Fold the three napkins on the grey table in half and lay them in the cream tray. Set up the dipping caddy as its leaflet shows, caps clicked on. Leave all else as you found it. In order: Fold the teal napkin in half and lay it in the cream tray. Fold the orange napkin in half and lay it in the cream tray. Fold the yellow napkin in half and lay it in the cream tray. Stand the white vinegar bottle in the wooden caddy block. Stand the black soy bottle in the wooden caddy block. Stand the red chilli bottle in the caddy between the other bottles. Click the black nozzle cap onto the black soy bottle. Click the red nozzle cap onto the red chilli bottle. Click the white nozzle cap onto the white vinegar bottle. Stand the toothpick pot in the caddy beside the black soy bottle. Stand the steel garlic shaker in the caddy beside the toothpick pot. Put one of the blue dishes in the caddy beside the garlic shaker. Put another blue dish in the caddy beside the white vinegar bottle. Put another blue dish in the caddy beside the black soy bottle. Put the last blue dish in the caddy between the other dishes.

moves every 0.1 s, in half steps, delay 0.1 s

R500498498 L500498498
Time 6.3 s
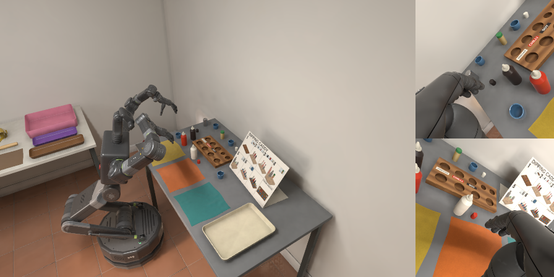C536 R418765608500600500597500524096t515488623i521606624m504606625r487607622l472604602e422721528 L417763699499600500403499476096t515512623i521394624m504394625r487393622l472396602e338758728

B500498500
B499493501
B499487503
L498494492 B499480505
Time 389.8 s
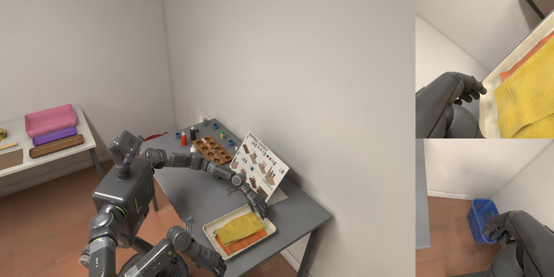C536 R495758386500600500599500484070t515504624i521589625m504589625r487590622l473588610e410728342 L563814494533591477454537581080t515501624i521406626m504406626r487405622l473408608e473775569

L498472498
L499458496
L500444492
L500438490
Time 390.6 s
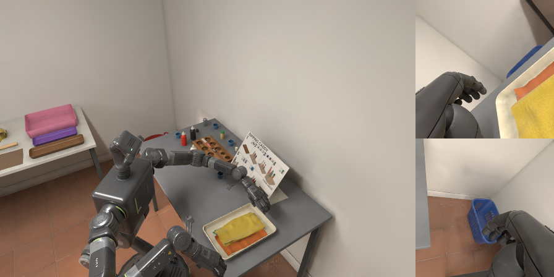C536 R495758386500600500599500484070t515504624i521589625m504589625r487590622l473588610e410728342 L563797491534591477454537581080t515501624i521406626m504406626r487405622l473408608e476769569

L498496500
hold
hold
L498490500500498500500
L498482500500494502500t500499500i500501500r500501500l499497499e507486505
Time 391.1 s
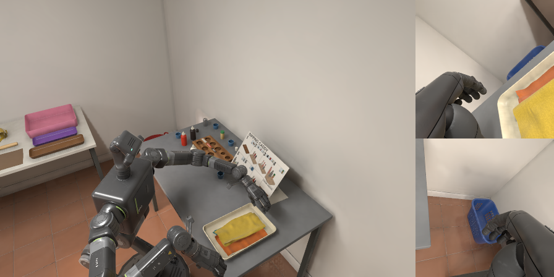C536 R495758386500600500599500484070t515504624i521589625m504589625r487590622l473588610e410728342 L563797491533591477454537580080t515501624i521406626m504406626r487405622l473408608e476769570

L496466501501490506500
L494452501502486510500m500501500
L487436505503480516500t500495501i500501500r500501500
L479428507504476518500t500498500r500501500l500501500
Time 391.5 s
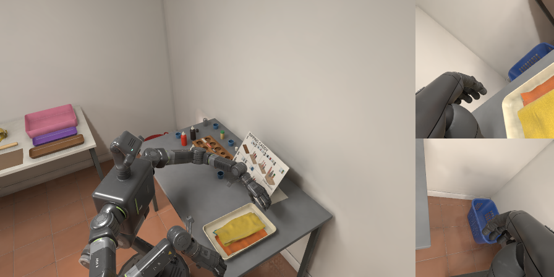C536 R495758386500600500599500484070t515504624i521589625m504589625r487590622l473588610e411728342 L562789492530594481444533576078t515499624i521407626m504407626r487406622l472405607e478764571

L470426511506476517500t500496500r500501500
L462428513506476517500t500492500i500503500m500502499r500502500
L453432519506474519500t500499500i500500499m500500499
L446434522506474519500t500495500i500503500m500502500l500501501
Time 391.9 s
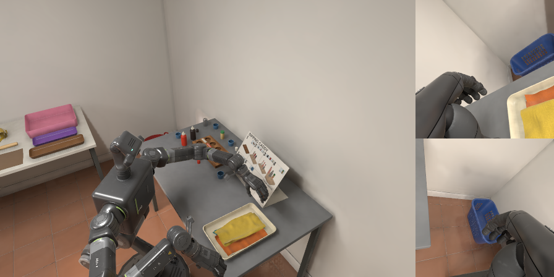C536 R495758386500600500599500484070t515504624i521589625m504589625r487590622l473588610e411728342 L557777494522597489431524568070t515493625i521409626m504408625r487408622l472406607e479759572

L436440526506474519500t500504500i500501500l501503501
L428442528504476518500m500502500r500501500
L419448532504476520500l500501500
L414452535506476519500r500502500
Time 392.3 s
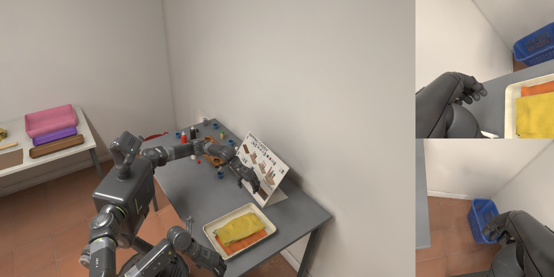C536 R495758386500600500599500484070t515504624i521589625m504589625r487590622l473588610e411728342 L544766500512599495418513555071t515496625i521410625m504410625r487409622l473409608e478753576

L417460535506478517500t500496500i500502500m500501500e486464528
L427466530505482513500t500499500i500501500e485470526
L444478523503488512500t500496500i500503500m500502500
L460486515502492508500t500502500i500499500m500500501l500502501
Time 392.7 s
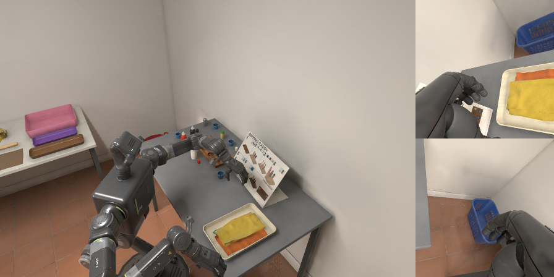C536 R495758386500600500599500484070t515504624i521589625m504589625r487590622l473588610e411728342 L528758507502600499409502542068t515494625i521411625m504411625r487410622l472408608e475746582

Li500499500m500499500
L492496502m500499500
Ll500499500
hold
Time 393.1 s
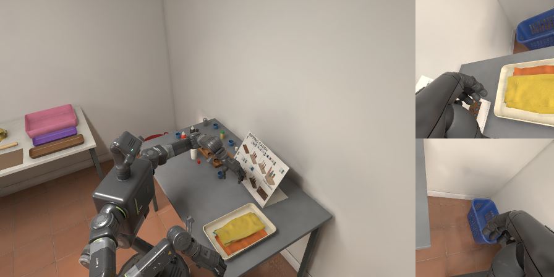C536 R495758386500600500599500484070t515504624i521589625m504589625r487590622l473588610e411728342 L525757508500600500409500541070t515496625i521411625m504410625r487410622l472410609e474745582

hold
B500502502
B499507507
B498515514
B498524523
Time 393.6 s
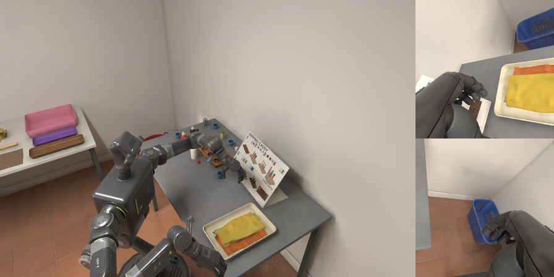C536 R496758388500600500599500485070t515504624i521589625m504589625r487590622l473588610e412728343 L525757509500600500408500540070t515496625i521411625m504410625r487410622l472409609e474745584

B497533531
B496540538
B494547544
B493552549
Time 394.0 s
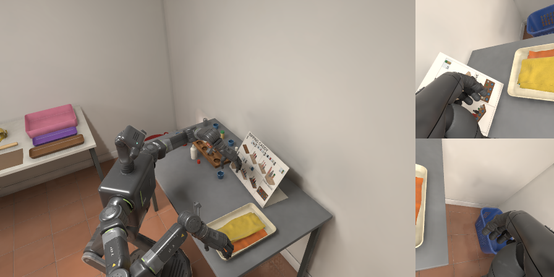C536 R505758410500600500600500493070t515504624i521589625m504589625r487590622l473588610e425728358 L524757533500600500405500532070t515496625i521411625m504410625r487410622l472409609e466745604

L494496501500500500500 B492557554
B492562559
B491565562
B490567564
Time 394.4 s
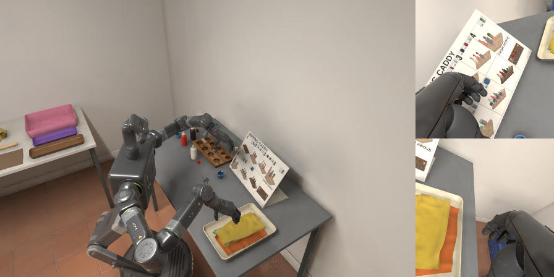C536 R515758451500600500600500509070t515504624i521589625m504589625r487590622l473588610e445728388 L515757577500600500401500517070t515496625i521411625m504410625r487410622l472409609e447745637

B490568565
B491568565
B490568565
B490565562
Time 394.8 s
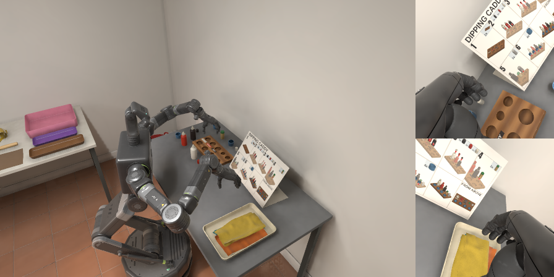C536 R520758505500600500596500528070t515504624i521589625m504589625r487590622l473588610e462728428 L495757627500600500400500498070t515496625i521411625m504410625r487410622l472409609e417745673

L498498498 B491562559
B493559556
B493553551
B494548546
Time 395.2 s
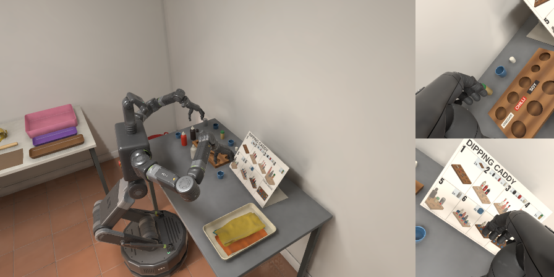C536 R514757554500600500590500544070t515504624i521589625m504589625r487590622l473588610e471728468 L468757670500600500402500480070t515496625i521411625m504410625r487410622l472409609e384745701

B495541539
R499498494 B496534532
B497526525
B499518517
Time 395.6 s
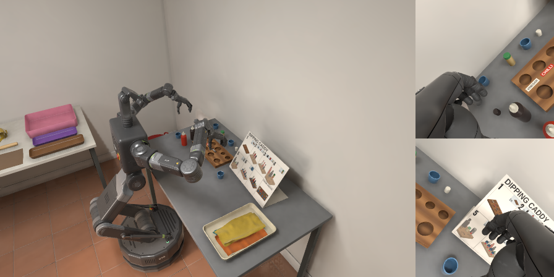C536 R506757586500600500584500555070t515504624i521589625m504589625r487590622l473588610e474728495 L446757696500600500405500469071t515496625i521411625m504410625r487410622l472409609e359745716

B499509509
hold
hold
hold
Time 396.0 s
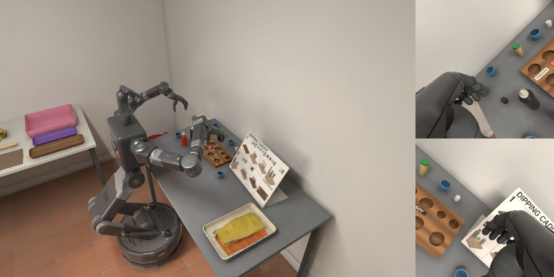C536 R503757594500600500582500558070t515504624i521589625m504589625r487590622l473588610e474728503 L440757702500600500406500465071t515496625i521411625m504410625r487410622l472409609e352745720

hold
hold
hold
hold
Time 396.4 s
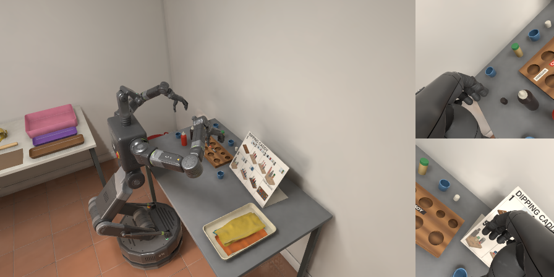C536 R503757594500600500582500557070t515504624i521589625m504589625r487590622l473588610e474728503 L440757702500600500406500466071t515496625i521411625m504410625r487410622l472409609e352745720

hold
hold
Rt500498500i500503500m500501500r500499500
Rt500493500i501508500m501506500r501484496l500498501
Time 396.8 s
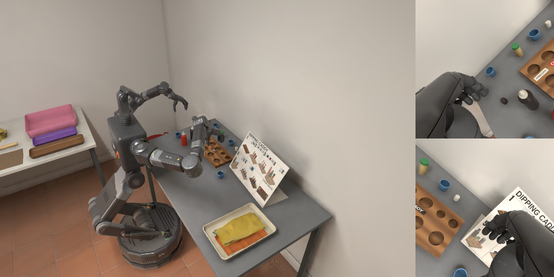C536 R503757594500600500582500557070t515504624i521589625m504589625r487590622l473588610e474728503 L440757702500600500406500466071t515496625i521411625m504410625r487410622l472409609e352745720

Rt500488499i502510500m502511500r502459479l503470497
Rt500487499i502513499m502514500r502454455l506451477
Rt500490499m502511500r501471452l505459456
Rr501491471l501483457
